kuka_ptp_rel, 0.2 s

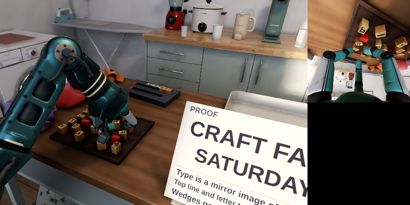R joints 3 -7 140 -30 -101 -93, 413 -47 77, 54 15 -83, 1 98 18, 32, tips 0 -24 153, 21 12 153, -21 12 152. Torso joints 689. Base. Camera 1 -355 406, 79 39 -47, 45 -89 2

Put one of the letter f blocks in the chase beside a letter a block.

PTP_REL {A1 -1.13, A2 0.58, A3 -4.46, A4 -0.29, A5 2.90, A6 2.72}
GRIP(32.0)
